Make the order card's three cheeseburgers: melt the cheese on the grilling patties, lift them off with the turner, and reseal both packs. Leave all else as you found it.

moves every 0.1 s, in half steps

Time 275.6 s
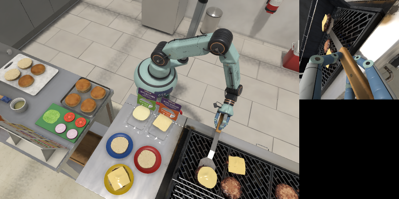C557 R622762372465552422518586548013t500472645i504507647m495506646e599657439

R502498503495502503500
R510492520495504503500
R520486539495508503500
R531478559497514502500
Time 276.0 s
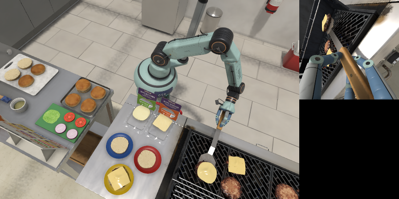C557 R624760377461551423519586547013t500472645i504507647m495506646e601657442

R535474570497518502500
R533472574497520502500
R527474568499520503500
R519476545499524503500
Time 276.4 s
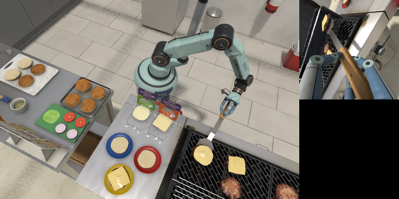C557 R631755392450551430526586545013t500473645i504507647m495507646e604658449

R512480519497530502500
R501486494497532502500
R491490475497534502500
R476492459497534502500
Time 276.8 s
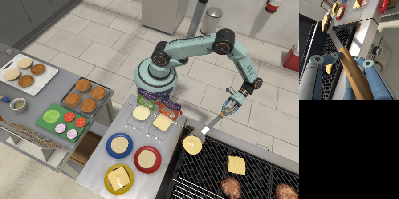C557 R630752391435551444536586537013t500473645i504507647m495507646e607663447

R464492447497534502500
R449496447498530504500
R435498451498526504500
R422502457497522502500
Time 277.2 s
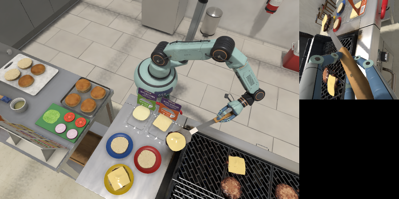C557 R620752381425551459543586529013t500473645i504507647m495507646e604666436

R413502461497518502500
R407504460498516504500
R406506458499516503500
R406506458499516503500
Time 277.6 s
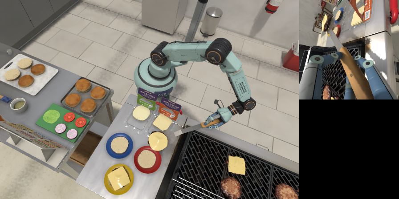C557 R598753371420552470547585522013t500472645i504507647m495507646e596662428

R404506457498516504500
R404506457498516504500
R403504456498516504500
R400504455499516506500
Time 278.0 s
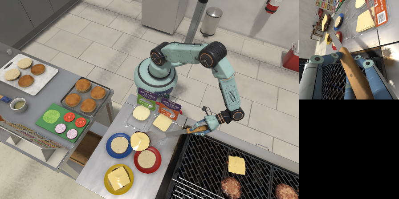C557 R576755362417552480549585516013t500472645i504507647m495507646e586660420

R401506457500514504500
R407506460499514503500
R417504463498512504500
R437502472498510504500
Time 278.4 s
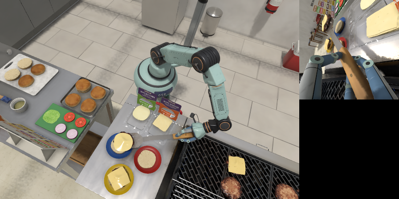C557 R557756353415552488551585511013t500472645i504507647m495506646e577661412

R458500482499506503500m542477452
R477500491
R491498497499500506500
hold
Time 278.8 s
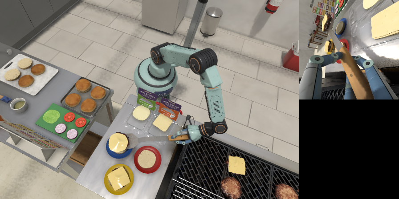C557 R552756351415552490551585510013t500473645i504507647m495507646e573661409

hold
R503498501500500504500
hold
R500494500501502502500
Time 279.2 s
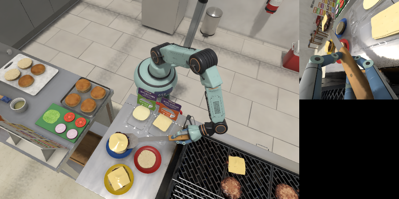C557 R553756351415552490551586511013t500473645i504507647m495507646e574661409

R498484501501502490500
R493474500502502477500
R486466500502504473500
R481460500502504470500
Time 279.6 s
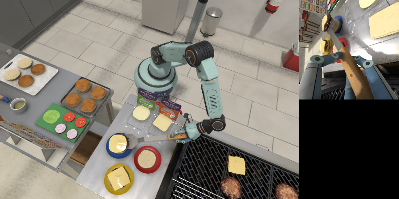C557 R551751351426567493566574510013t500473645i504507647m495507646e567653413

R474446500501504468500
R467432500501502468500
R460418500502502470500
R457414499503500472500
